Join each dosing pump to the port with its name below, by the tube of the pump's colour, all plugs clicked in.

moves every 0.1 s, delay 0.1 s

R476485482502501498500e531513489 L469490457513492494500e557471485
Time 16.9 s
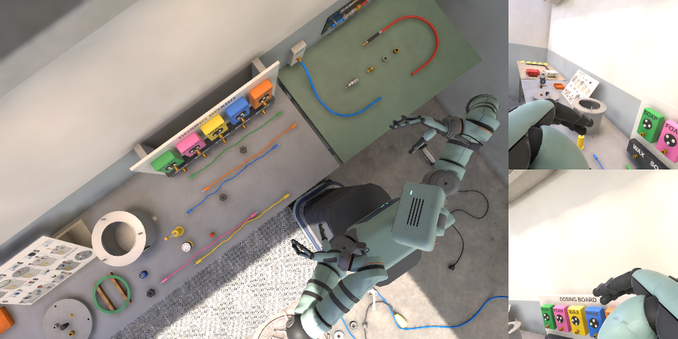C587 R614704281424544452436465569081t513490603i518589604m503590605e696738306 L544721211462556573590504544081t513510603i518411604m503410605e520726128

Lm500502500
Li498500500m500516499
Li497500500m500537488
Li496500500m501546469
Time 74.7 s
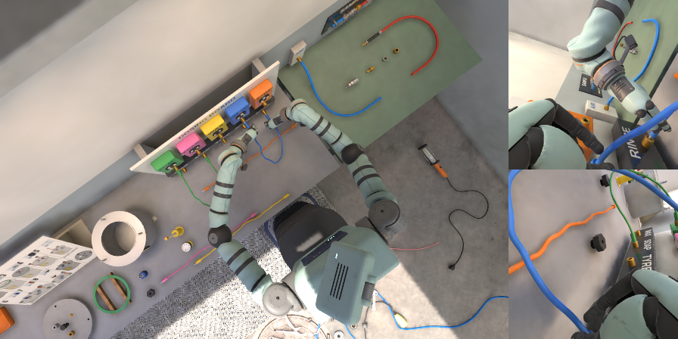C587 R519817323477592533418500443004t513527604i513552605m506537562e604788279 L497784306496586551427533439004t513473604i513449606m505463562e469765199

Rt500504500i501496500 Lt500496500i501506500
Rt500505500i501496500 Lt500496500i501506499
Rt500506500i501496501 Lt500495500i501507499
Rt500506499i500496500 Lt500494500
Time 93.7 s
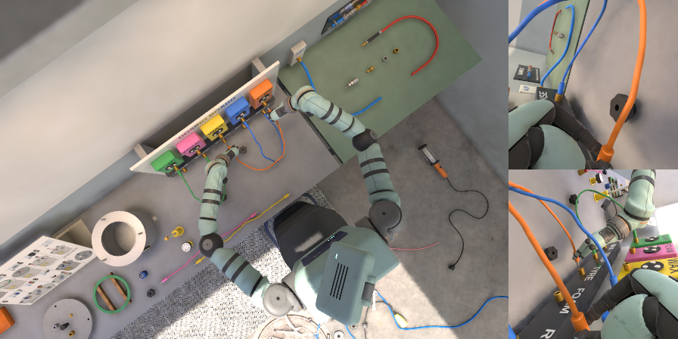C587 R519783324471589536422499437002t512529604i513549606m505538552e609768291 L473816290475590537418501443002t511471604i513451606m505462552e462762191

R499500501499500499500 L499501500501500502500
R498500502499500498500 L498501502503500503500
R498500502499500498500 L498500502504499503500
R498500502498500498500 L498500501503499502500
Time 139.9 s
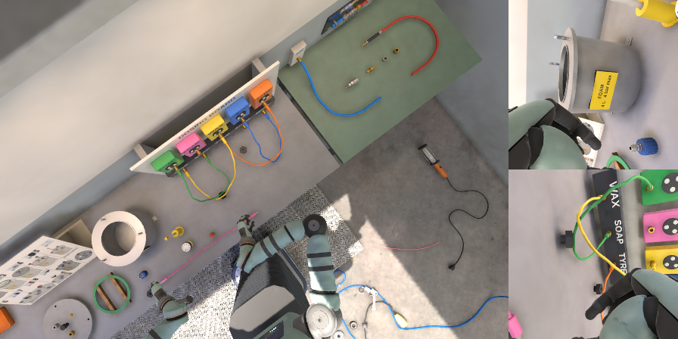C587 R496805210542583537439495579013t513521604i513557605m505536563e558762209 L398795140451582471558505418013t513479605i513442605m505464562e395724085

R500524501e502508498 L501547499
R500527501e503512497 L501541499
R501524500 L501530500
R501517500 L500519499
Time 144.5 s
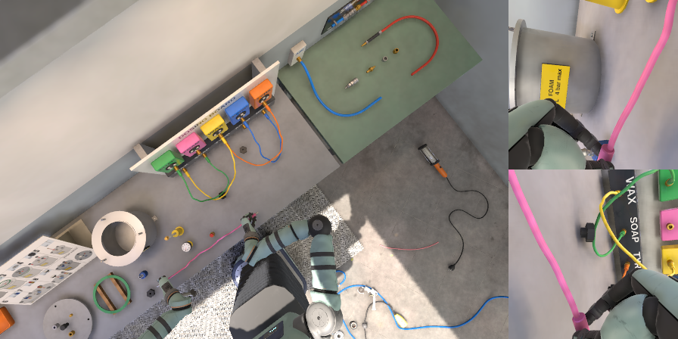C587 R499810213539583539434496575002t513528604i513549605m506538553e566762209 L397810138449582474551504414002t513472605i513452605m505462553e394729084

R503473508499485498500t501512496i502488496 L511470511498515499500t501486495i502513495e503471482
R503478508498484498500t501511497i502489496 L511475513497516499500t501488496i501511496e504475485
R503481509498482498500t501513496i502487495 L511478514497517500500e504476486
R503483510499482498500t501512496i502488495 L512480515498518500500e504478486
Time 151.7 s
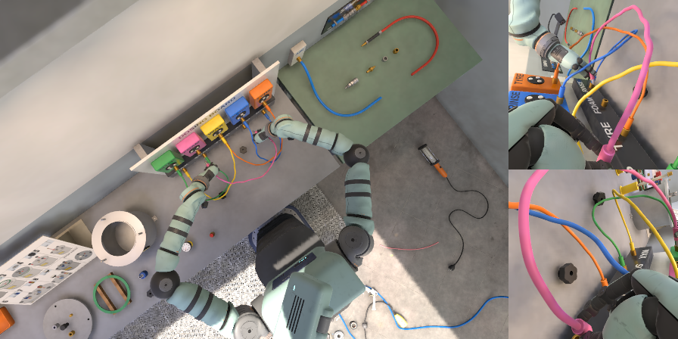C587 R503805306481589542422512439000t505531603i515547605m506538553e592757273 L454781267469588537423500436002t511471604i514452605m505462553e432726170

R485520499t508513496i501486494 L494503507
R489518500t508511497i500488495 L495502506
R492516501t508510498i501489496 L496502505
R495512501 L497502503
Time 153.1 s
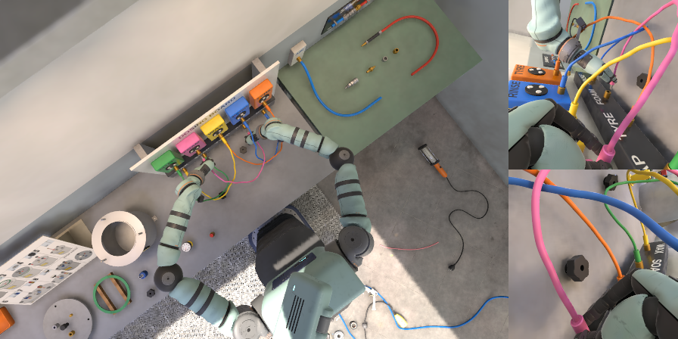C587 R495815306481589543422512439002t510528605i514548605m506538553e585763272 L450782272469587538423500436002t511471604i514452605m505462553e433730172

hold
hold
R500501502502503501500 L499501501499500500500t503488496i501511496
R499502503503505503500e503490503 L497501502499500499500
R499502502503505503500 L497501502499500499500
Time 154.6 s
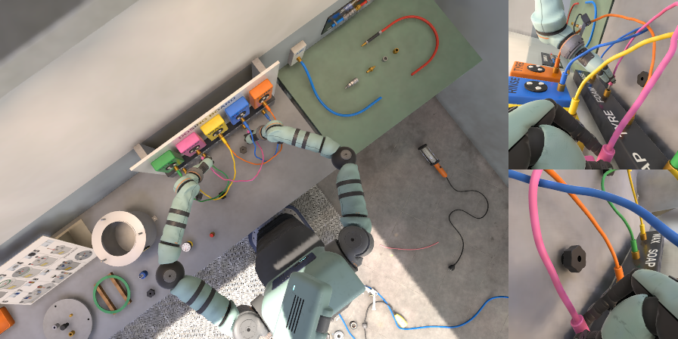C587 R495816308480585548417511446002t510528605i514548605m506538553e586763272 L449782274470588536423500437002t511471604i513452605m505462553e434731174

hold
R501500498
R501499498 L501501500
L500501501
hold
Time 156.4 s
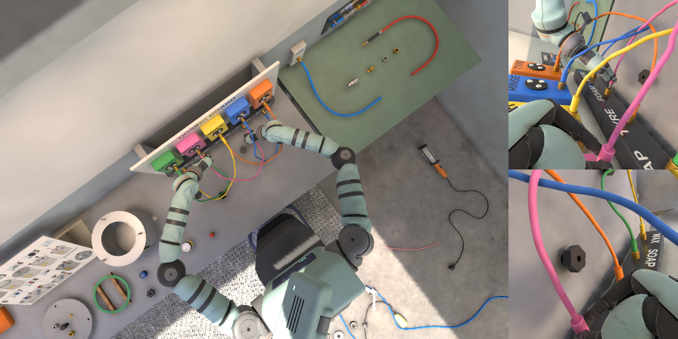C587 R494815308480585548417511446002t510528605i514548605m506538553e586763272 L448782275470588536423500437002t511471604i513451605m505462553e434732175

R498501502
R499501502
hold
hold
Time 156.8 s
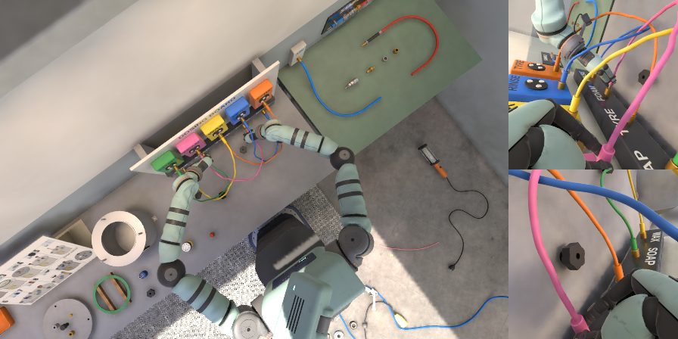C587 R494815309480586548417511446002t510528605i514548605m506538553e585763272 L448782275470588536423500437002t511471604i513451605m505462553e434732175

hold
R498501499501504499500 L499501499500502500500
R497501499501507499500 L498501500500504500500
R496500501501505500500 L497501501501503499500t500487496i502512496
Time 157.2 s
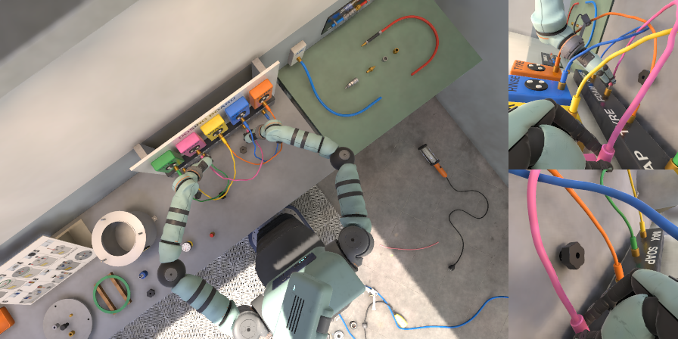C587 R493815309483585549415513449002t511528605i514548605m506538553e584762272 L448782275471588536421500438002t511471604i513451605m505462553e434734175

R496501503 L497501502t501485494i503515494
R497501505t502515495i502486495 L496501504500500500500t501482493i503517493
R497501505t501518493i502484493 L496502505t501480492i503519491
R497502504t501520492i502482492 Lt501479491i503522490
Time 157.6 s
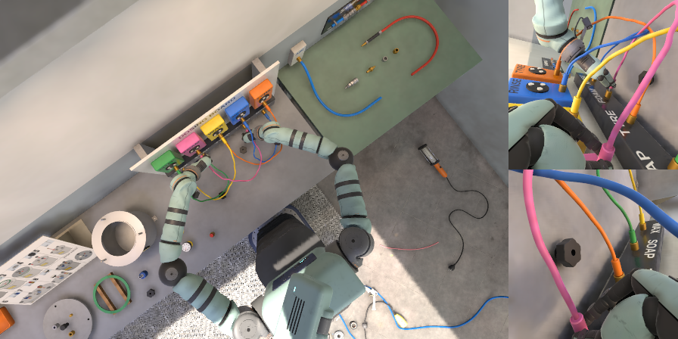C587 R493815310484585550413513452002t512528605i515547606m506538553e583762272 L447782276472588537420500440001t512470604i514451606m505462553e435736176

Rt502522491i503480490 L498502502t502477490i504523489
Rt503524490i504478489
Rt503525489i504477488
Rt502520492i503483492 Lt501482493i502518492
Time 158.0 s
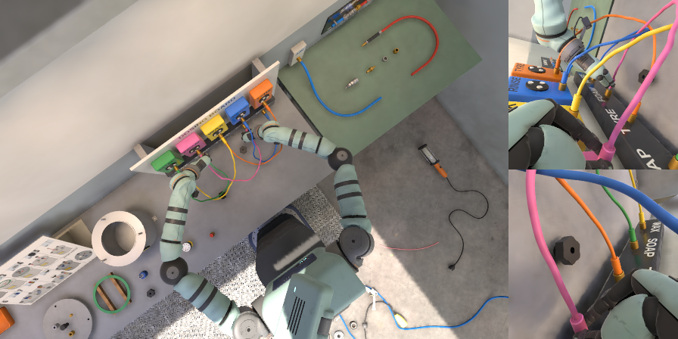C587 R492815310484585550413513452001t511528605i514547605m506538553e582762272 L447782276472589537420500440001t512470604i514452605m505462553e435736176

R499501501t501507498i501494498 L499501500t500494498i500506498
R499501499t500499500i500501500 L500501499t500501500i499500500
R500501499t500499500i500501500 L501501498t500501500i499499500
R502501498t500499500i500502500 L502501497t500501500i500498500
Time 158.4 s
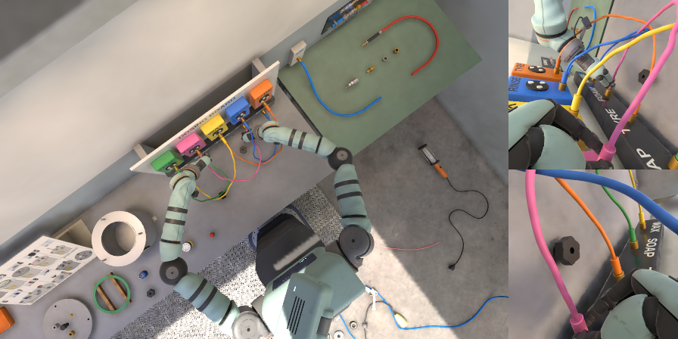C587 R492815310484585550413513452004t511526605i514548605m506538553e583762272 L447782276472589537420500440003t512472604i514450606m505462553e434735176

R505502494t500498500i500502500 L504503494t500502500i500498500
R507503491t500496500i499505500m500500501 L507504490t500504500i500496500e498487495
R509504489t501497500i499505500m500500502 L509505488
R508504490t501499500m500499506 L509505489t500502500m500501502
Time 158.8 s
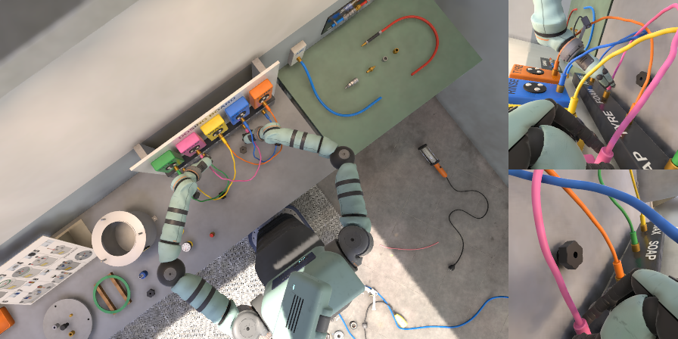C587 R494816307484585550413513452009t511524605i513552605m506538553e587762272 L449783274472588537420500440008t512475604i514447606m505462553e433733173

R505503494m500499503 L505504493i499499500m500501505
Rm500499505 L502502497
Rm500500505 Lt501500500m500500505
Rt501505500i500497500 Lt501497500i500504499m500500506
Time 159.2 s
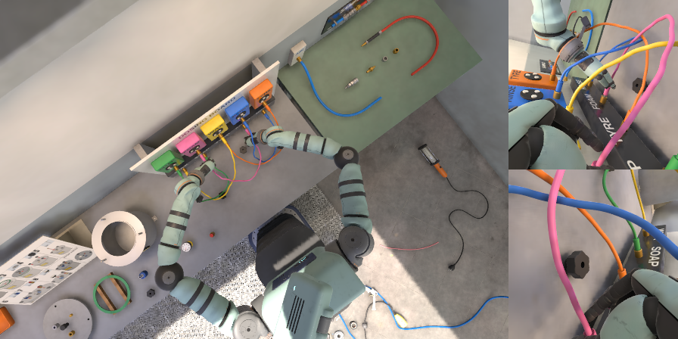C587 R496817305484585550413513452010t512523605i513555605m506536559e588762272 L451784272472588537420500440009t512476604i514445606m505463557e432732172

Rt500507500i500495500 Lt501495500i500507499
Ri500495500 Li500506500
Rt500506500i501494500 Lt500496500i500504500
Rt501506500i501494500 Lt499496500i500505500
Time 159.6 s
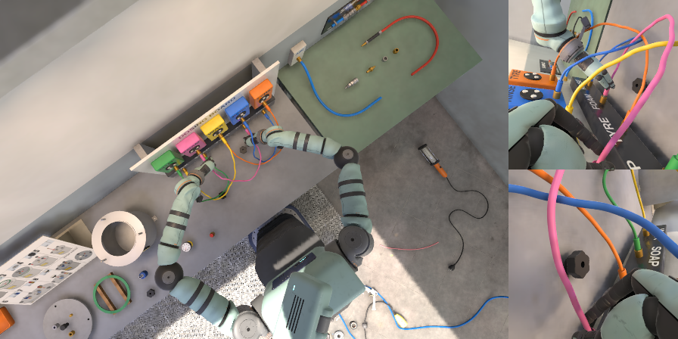C587 R496817305484585550413513452002t512529605i513550606m506537562e588762272 L451784272472589537420500440002t513472604i514451606m505463563e432732172

R500501499t501506500i501494500 Lt500496500i501505500
Rt500507499i501494499 Lt500496500i501505500
Rt500509499i501493498 Lt500494500i501506499
Rt500508499i500495499 Lt500493500i501507498
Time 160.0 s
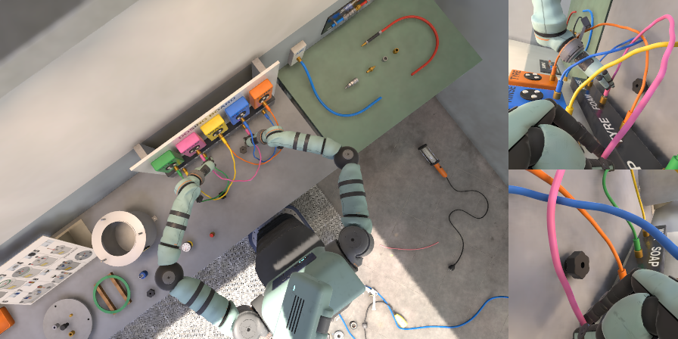C587 R496816305484585550413513452000t513532606i514546606m506537562e588762272 L451784272472589537420500440000t513470605i514454606m505463563e433732172

Rt500510497i501490497 Lt500495499i500505499
Rt501516494i503482493m500500497 Lt500491497i501511497m500500499
Rt502520493i504479492 Lt501485495i502517494m500500497
Lt502482493i504519492
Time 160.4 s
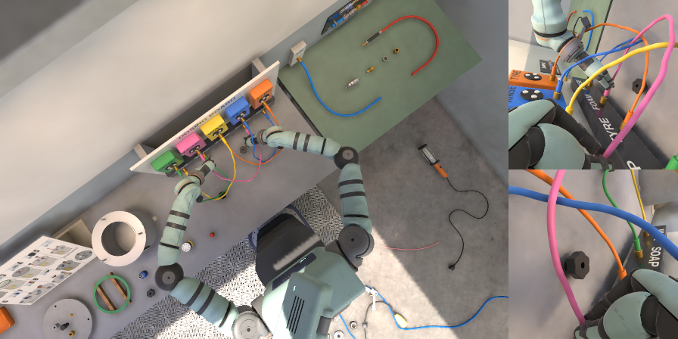C587 R496817305484585550413513452000t513534606i514545606m506537560e588762272 L451784271472589537420500440000t513469606i514455606m505463562e433732172

R499499500m500500497 L500498500i501519492m500500497
R499497501 L500495500i498518492m500500497
Rm500500497 L499495500
R499500501m500500497 Lm500500497
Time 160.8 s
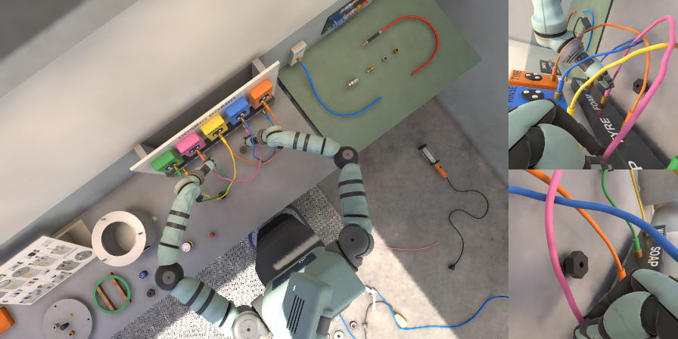C587 R496815305484585550413513452000t513535606i514545606m506537557e588761272 L451782272472589537420500440000t512469605i515456606m505463558e433732173

hold
Rm500500498 Lm500500497
R499501501m500501498
R498501503 L498502502m500500498
R498502505 L496502504m500499498
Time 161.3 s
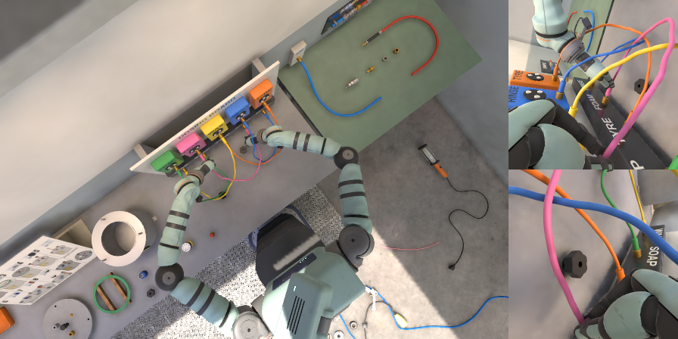C587 R496816306484585550413513452000t514534606i514545606m506537553e588761272 L451782272472589537420500440000t512469605i515456606m506463554e433732173

R497502507 L495502505
R495502508 L493503507
R493502510 L492503509
R492503512 L491503510
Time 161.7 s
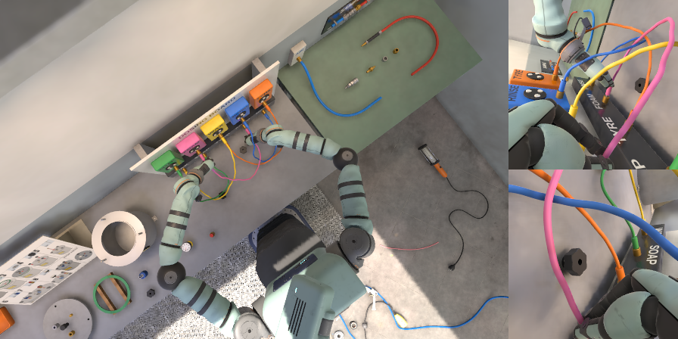C587 R496815306484585550414513451000t514534606i514543606m506538553e586762272 L450782273472589537420500440000t513469605i515456606m506462553e434734175

R491504513 L490504511
R491503512 L490503510
L490503510
L491504510
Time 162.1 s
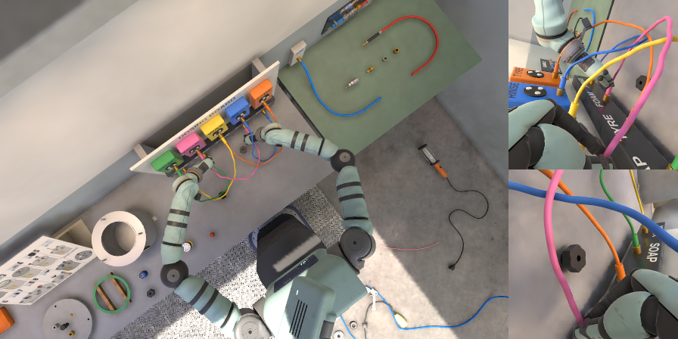C587 R495816307485585550414513451000t514534606i514543605m506538553e583763272 L449782274472589537420500440000t514469605i515456606m506462553e435736176

R494503510 L493504507
R496503507 L494504505
L494504505
L494503505
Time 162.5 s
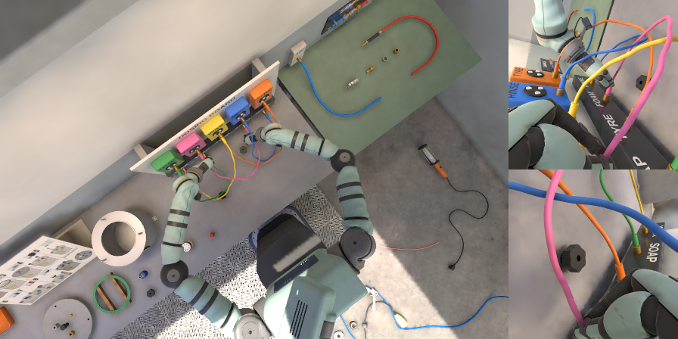C587 R495816307484585550414513451000t514534606i514542605m506538553e585763272 L449783274472589537420500440000t514469605i515457606m506462553e434735175

hold
hold
R495502507 L494503505
R496502505i503484493 L495502504
R498501503t500512496i502491496m500499502 L497502502t500489496i500510496m500500502
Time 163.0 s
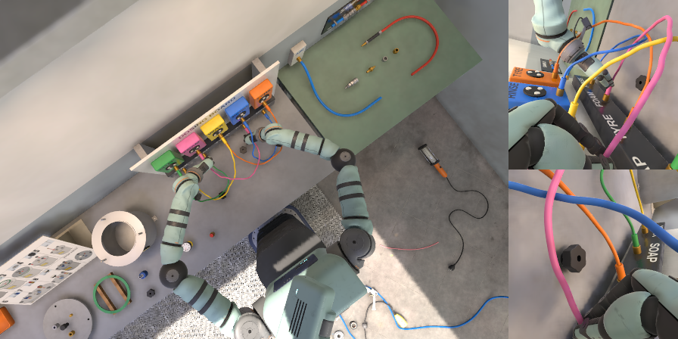C587 R495816307484585550414513451000t514534606i514543605m506538553e585763272 L450783274472589537420500440000t514469605i515457606m506462553e434735175

R499501501t499498498i500504499m500500505 L499501500t499501498i498497499m500500505
R500501499t498488499i498513500m500499508 L500500499t499509499i498488500m500502507
R500500497t498487499i498514500m500499507 L500499498t500510500i499486500m500501507
R500498496t498488498i498513500 L501498497t499509500i499488500m500500505
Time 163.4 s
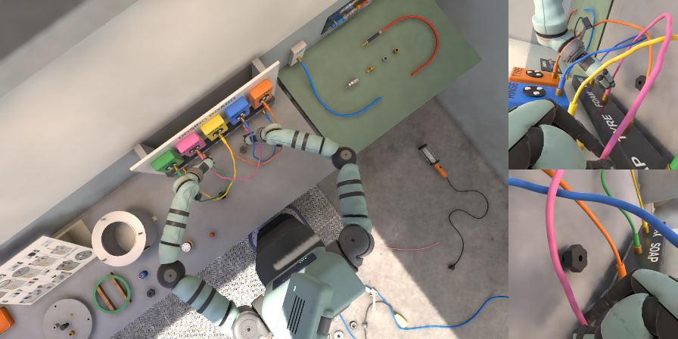C587 R495816307484585550413513452006t513526605i513553605m506536560e587762272 L449783274472589537420500440007t513475604i513448605m506464560e433733174

R503497497t499495499i499505500 L503497495t500504500i500495500m500500502
R506493498t500499500i500501500 L503493493t500501500i500499500m500500501
R508490499i500499500 L502489491e499484495
R513485501i500499500e512480504 L502485488t500499500e498479491
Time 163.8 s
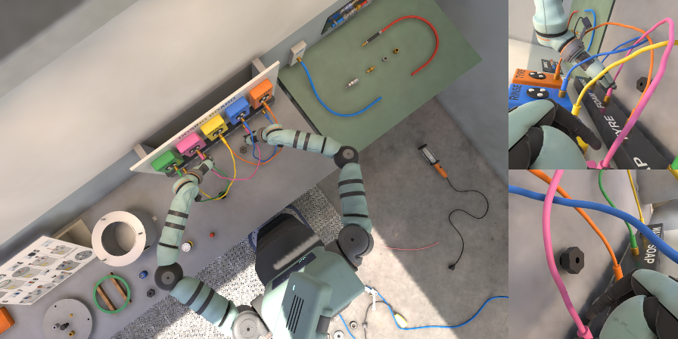C587 R497812307484585550413513452013t512521605i513558605m506536562e589760273 L450779271472588537420500440013t513479604i513443605m506464562e432730172

R519481504t500498500i500502500 L502483483t500502500i500498500
R525476504i500502500 L504482477
R528472504t500497500i500502500 L505484473i500498500
R528468501t500495500i500504500 L507486470t500505500i500495500
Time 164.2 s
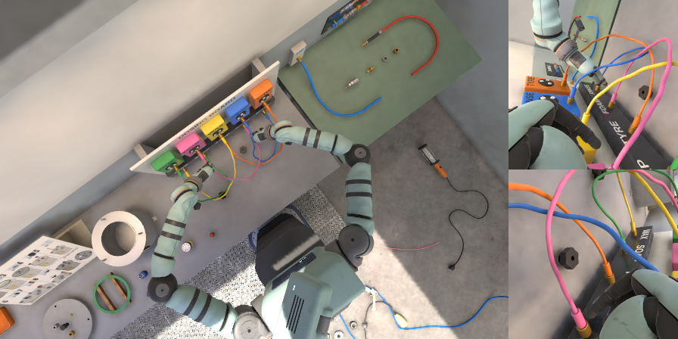C587 R507802309484585550413513452016t512519604i513560605m506536562e600753273 L451772263472588538420500440016t513481604i513441605m506464562e429723163

R526464498t501497500i500502500 L508488468t500502500i500497500
R522460493t501493500i500507500 L509489468t500507500i500493500
R518458490t500494500 L510491468t500506500e499479475
R515462489 L509493471
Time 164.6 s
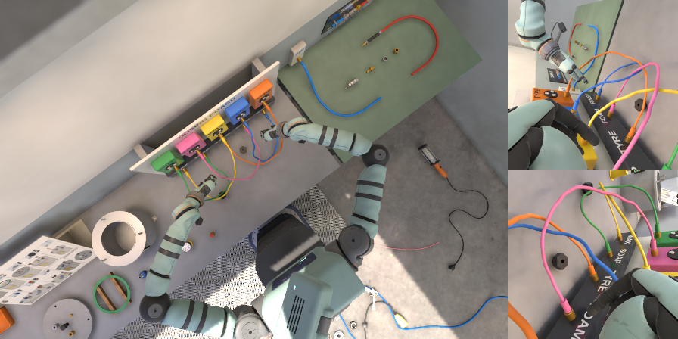C587 R517785306484585551413513452026t513513605i513566605m506536562e611742272 L455766249472588538420500440025t513487605i513434605m506464562e427715152

R512467490 L508494476
R508476492 L506496482
R505486495e501483498 L504498488
R502494498
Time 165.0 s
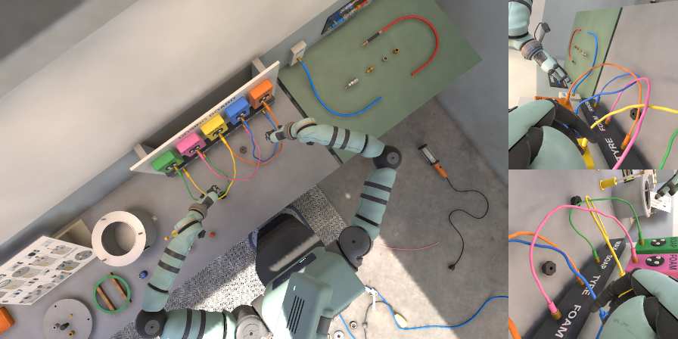C587 R521774303484585550413513452028t513511605i513567605m506536562e615736270 L457764241472588537420500440028t512489604i513433605m506464562e426712145

R501499499 L501501498
L501502499
R500501499
hold
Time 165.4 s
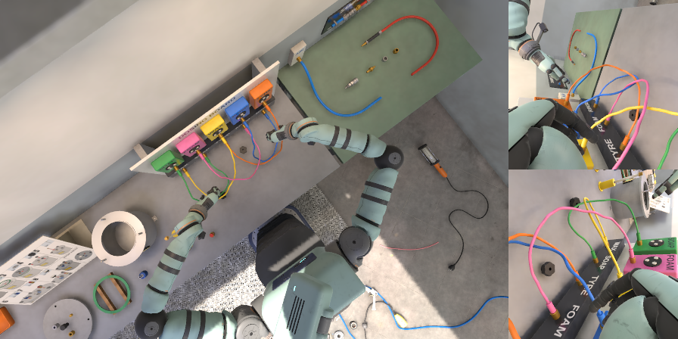C587 R521773303484585550413513452028t513511605i513567605m506536562e616735270 L457764241472589537420500440028t512489604i513433605m506464562e426712145

hold
hold
hold
hold
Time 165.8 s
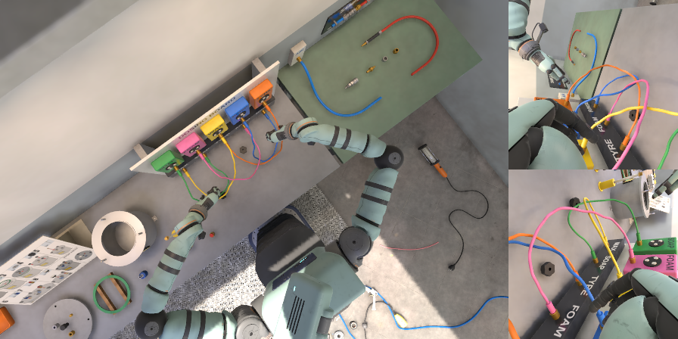C587 R521773303484585550413513451028t513511605i513567605m506536562e615735270 L458764241472589537420500440028t512489604i513433605m506464562e426712145

hold
hold
hold
hold
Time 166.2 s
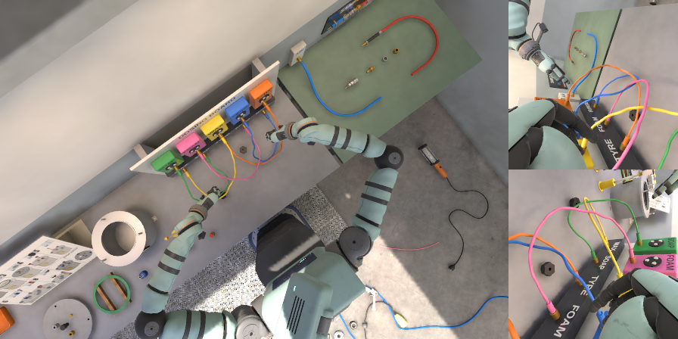C587 R521773303484585550413513452028t513511605i513567605m506536562e615735270 L457764241472589537420500440028t512489604i513433605m506464562e426712145

done
